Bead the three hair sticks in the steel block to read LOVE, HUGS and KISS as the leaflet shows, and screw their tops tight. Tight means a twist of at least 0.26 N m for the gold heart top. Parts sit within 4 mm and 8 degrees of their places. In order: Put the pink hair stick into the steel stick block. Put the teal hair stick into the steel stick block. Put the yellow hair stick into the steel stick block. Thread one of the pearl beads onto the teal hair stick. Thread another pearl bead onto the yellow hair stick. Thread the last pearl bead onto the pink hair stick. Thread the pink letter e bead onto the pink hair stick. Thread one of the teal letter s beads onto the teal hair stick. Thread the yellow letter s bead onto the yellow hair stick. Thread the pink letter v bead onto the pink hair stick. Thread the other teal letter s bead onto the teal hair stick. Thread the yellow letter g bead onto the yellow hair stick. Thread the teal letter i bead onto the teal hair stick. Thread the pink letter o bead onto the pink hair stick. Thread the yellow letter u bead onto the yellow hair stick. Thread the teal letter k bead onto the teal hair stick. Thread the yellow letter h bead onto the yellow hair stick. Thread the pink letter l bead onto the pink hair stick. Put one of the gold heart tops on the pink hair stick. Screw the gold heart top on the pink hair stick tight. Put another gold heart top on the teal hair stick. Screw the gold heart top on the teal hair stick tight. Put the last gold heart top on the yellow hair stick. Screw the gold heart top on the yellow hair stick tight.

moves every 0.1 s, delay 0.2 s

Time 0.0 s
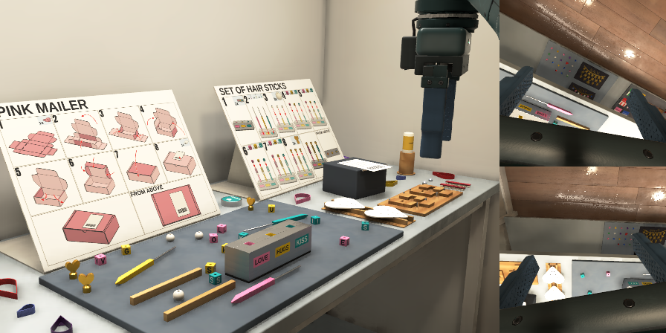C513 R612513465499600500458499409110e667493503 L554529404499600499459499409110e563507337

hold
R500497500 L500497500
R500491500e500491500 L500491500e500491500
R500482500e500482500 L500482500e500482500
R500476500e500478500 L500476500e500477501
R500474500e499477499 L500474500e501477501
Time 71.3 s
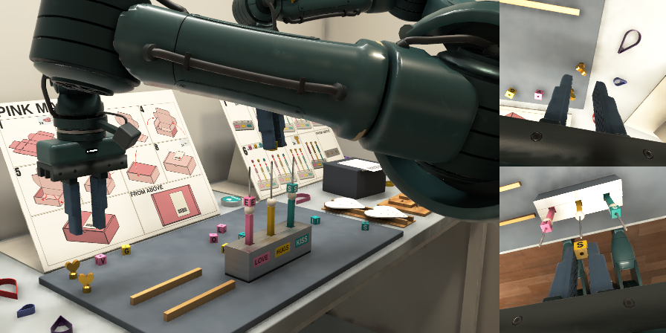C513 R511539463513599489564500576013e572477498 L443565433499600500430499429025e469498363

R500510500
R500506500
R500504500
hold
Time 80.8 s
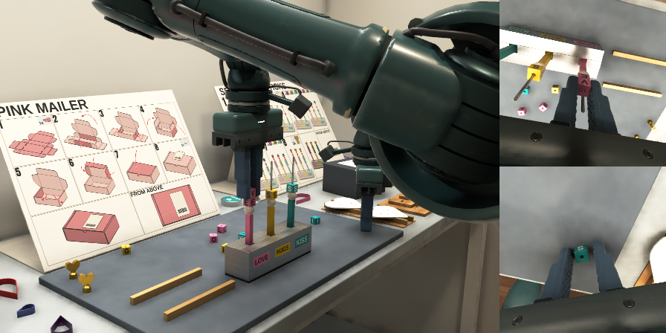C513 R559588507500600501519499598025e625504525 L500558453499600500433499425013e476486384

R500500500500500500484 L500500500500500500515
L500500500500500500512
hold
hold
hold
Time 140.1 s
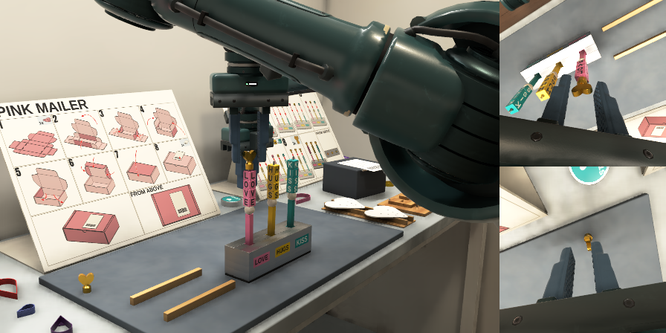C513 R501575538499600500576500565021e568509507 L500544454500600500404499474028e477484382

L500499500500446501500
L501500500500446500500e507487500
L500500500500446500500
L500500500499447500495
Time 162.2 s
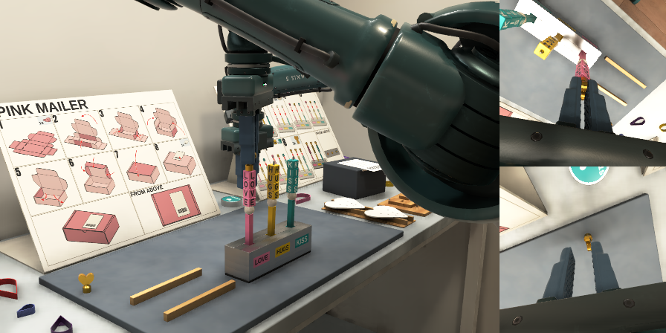C513 R501575538499600500576500565021e568509507 L500544453500600499460499408006e479480382

L500500501500554499500
L500500500501554500500e496509500
L500500500501554499500
L500500500501555499500e497509501
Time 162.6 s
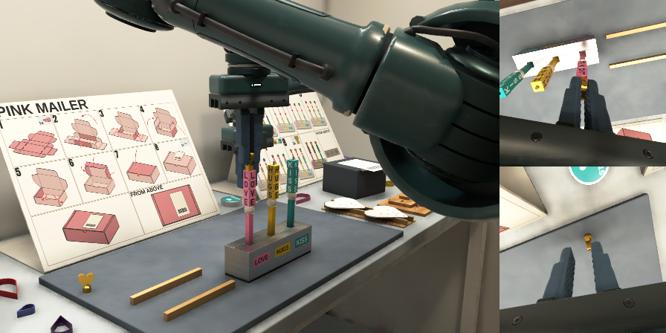C513 R501575538499600500576500565021e568509507 L500544454500600499406499467006e476485383

L500500500501554499500
L501500500501554499500
L501500500500553500500e498507502
L500500501500544500500
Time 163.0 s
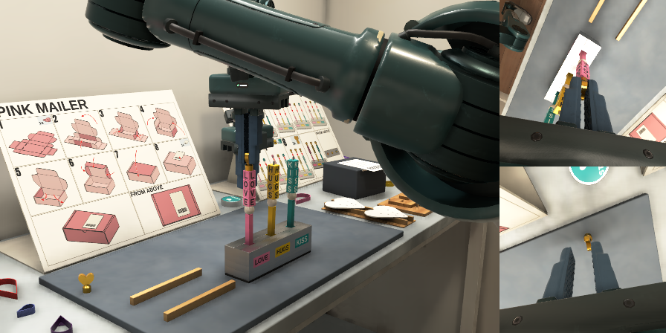C513 R501575538499600500576500565021e568509507 L500544453500600499412500548006e475489383

L500500501500533500514
L500500500501518499509
hold
L500500500500501500500
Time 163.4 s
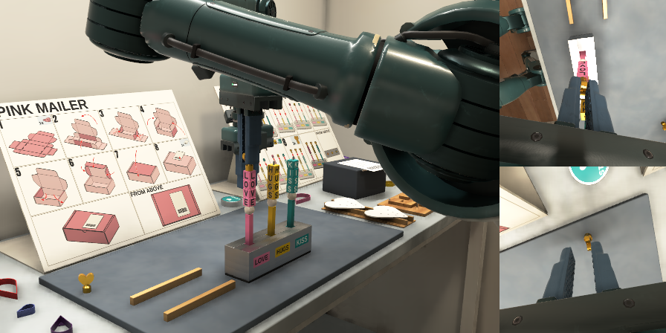C513 R501575538499600500576500565021e568509507 L500544454499600499455501589012e474492384

L500500500500496500513
L500500500500476500500e502493499
L500500500499456501500
L500500500499448501500
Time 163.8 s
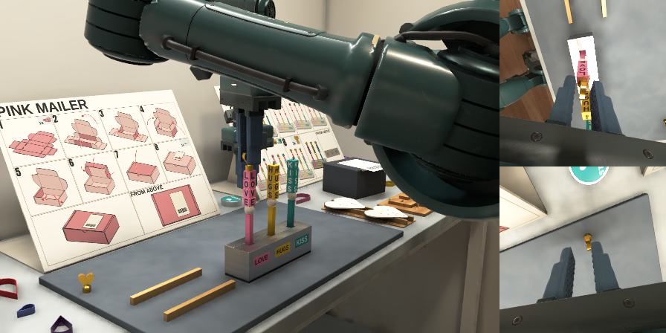C513 R501575538499600500576500565021e568509507 L500544454500600500450500586023e474493383

L500501500500446500500e503490498
L500500500500446500500
L500499500499446500500
L500500500499446500500
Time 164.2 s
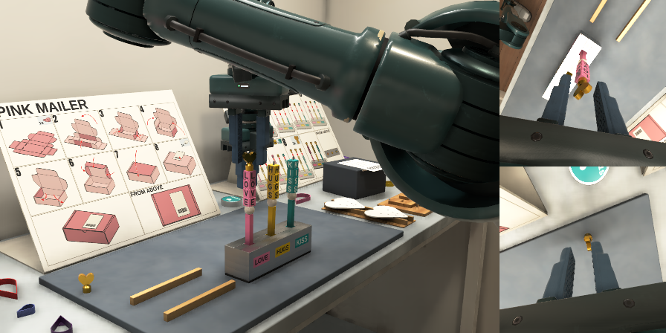C513 R501575538499600500576500565021e568509507 L500544454500600499403500525028e475488383

L500501500499446501500e504489499
L500500500500446501500
L500499500500446500500
L500500500500446500500e505489499
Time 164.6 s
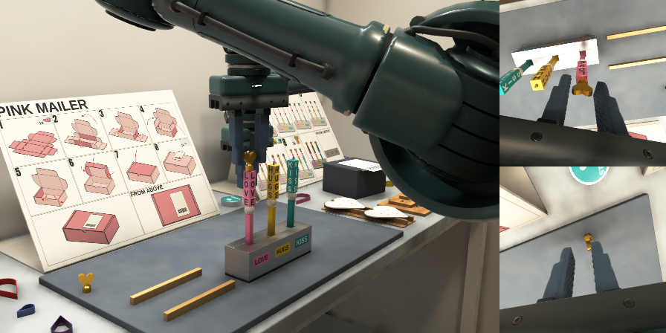C513 R501575538499600500576500565021e568509507 L500544454500600499411499454028e477484383

L500500500499446500500
L500500500499446500500
L500500500500449501495e507487499
L500500500500464501500
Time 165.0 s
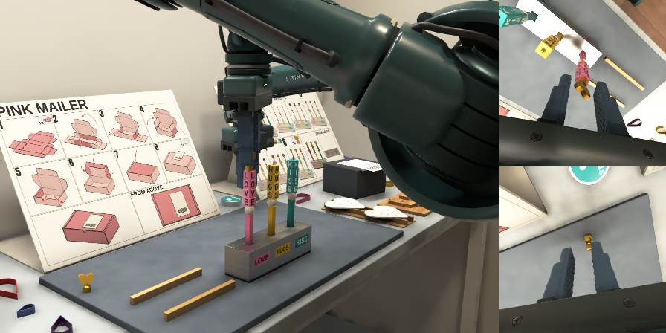C513 R501575538499600500576500565021e568509507 L500544454500600499484499401028e479480382

L501500500500480500477
L500500500500485500500
L499500500500484500500
L500500500500489500500
